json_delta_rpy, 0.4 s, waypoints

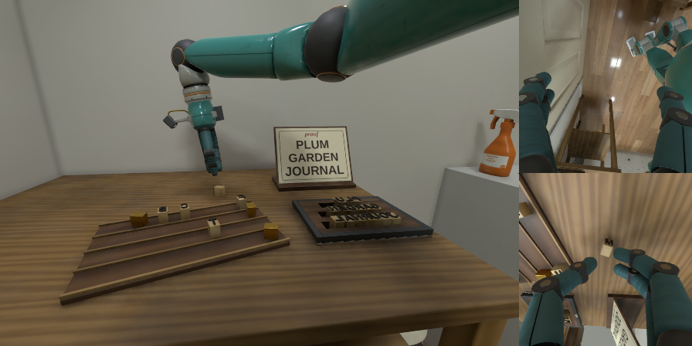R 598 -354 72, -14 -10 -99, 82 -57 -6, 20, tips 0 -19 146, 12 18 146, -12 18 147. L 194 339 275, 1 0 -100, -50 -87 -1, 126, tips 0 75 145, 12 -74 147, -12 -74 147. Base. Head -46 16. Camera 169 -67 200, 67 -69 -27, -72 -70 0

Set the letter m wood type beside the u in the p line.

{"right": {"position": {"x": -4.0, "y": -1.6, "z": -47.3}, "rotation": {"roll": 0.0, "pitch": 0.0, "yaw": 0.5}, "grip": 0.15, "thumb": {"thumb_x": 0.0, "thumb_y": 0.0, "thumb_z": 0.1}, "index": {"index_x": 0.0, "index_y": 0.5, "index_z": 0.7}, "middle": {"middle_x": 0.0, "middle_y": 0.2, "middle_z": 0.3}}, "left": {"position": {"x": -0.4, "y": 0.3, "z": 0.0}}, "base": {"forward": 0.3, "left": -0.2, "turn_left": 0.0}}
